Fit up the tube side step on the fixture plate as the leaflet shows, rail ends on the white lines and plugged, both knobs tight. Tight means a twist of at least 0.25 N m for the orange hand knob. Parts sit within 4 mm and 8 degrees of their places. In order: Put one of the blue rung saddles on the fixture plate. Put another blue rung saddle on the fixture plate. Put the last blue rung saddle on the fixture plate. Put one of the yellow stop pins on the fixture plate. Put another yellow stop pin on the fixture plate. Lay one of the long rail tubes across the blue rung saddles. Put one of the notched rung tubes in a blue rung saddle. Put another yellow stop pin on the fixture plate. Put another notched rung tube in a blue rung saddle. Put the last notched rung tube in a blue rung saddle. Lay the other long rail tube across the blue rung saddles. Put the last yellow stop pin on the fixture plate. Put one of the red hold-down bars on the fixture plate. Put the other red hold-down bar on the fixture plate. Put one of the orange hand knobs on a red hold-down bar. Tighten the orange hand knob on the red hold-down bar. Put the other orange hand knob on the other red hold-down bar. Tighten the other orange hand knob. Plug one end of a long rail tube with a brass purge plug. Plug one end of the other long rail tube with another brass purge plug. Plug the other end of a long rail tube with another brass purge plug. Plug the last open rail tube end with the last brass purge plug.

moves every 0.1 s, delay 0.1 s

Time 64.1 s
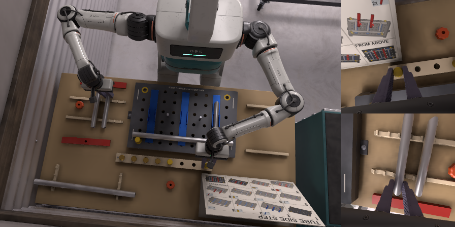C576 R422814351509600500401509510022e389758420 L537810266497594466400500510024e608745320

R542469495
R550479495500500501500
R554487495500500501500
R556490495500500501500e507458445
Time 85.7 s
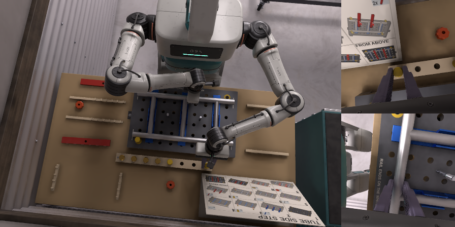C576 R521812346499600500491500400025e452718333 L537810266497594466400500510024e608745320

hold
R500500499499500500514
hold
hold
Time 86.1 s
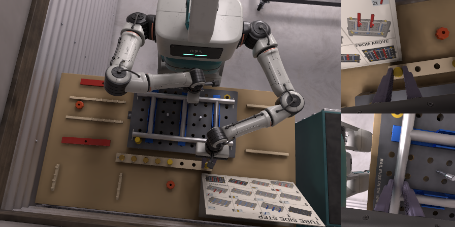C576 R521812345499600500491500400025e452718333 L537810266497594466400500510024e608745320

hold
hold
hold
R500498500 L500498500
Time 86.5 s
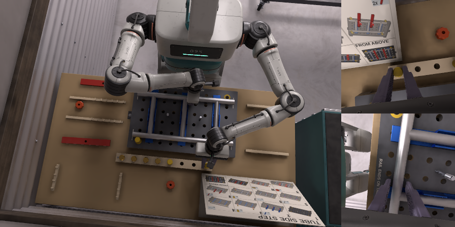C576 R521812345500600500491500400039e452718333 L537810266497594466400500510024e608745320

R500488500 L500488500
R498476499500502500500 L501476501500498500500
R490468494500509500500e482483512 L503468506500490500500
R479467488500518500503e471482517 L506466514500481500500
